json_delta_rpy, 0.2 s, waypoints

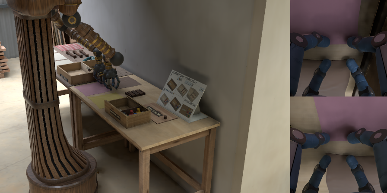R 549 87 873, 14 0 -99, 69 71 10, 55, tips 0 -37 179, 37 0 179, 0 37 179, -37 0 179. L 549 274 872, 14 0 -99, -70 70 -10, 55, tips 0 37 178, 37 0 179, 0 -38 179, -37 0 179. Base. Camera -839 -2602 2045, 50 77 -39, 84 -54 1

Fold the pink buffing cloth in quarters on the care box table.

{"right": {"position": {"x": 0.3, "y": 0.4, "z": 0.2}, "rotation": {"roll": -0.4, "pitch": 0.2, "yaw": 0.0}, "grip": 0.29, "thumb": {"thumb_x": 0.0, "thumb_y": -0.4, "thumb_z": -0.2}, "index": {"index_x": 0.3, "index_y": 0.0, "index_z": 0.1}, "middle": {"middle_x": 0.0, "middle_y": 0.1, "middle_z": 0.0}, "ring": {"ring_x": -0.1, "ring_y": 0.0, "ring_z": 0.0}}, "left": {"position": {"x": 0.6, "y": -0.5, "z": -1.5}, "rotation": {"roll": 0.0, "pitch": -0.1, "yaw": 0.0}, "thumb": {"thumb_x": 0.0, "thumb_y": 1.4, "thumb_z": 0.2}, "index": {"index_x": 1.0, "index_y": 0.2, "index_z": 0.5}, "middle": {"middle_x": 0.0, "middle_y": 0.0, "middle_z": 0.4}, "ring": {"ring_x": -0.1, "ring_y": -0.1, "ring_z": 0.0}}, "base": {"forward": 0.0, "left": -0.4, "turn_left": 0.0}}
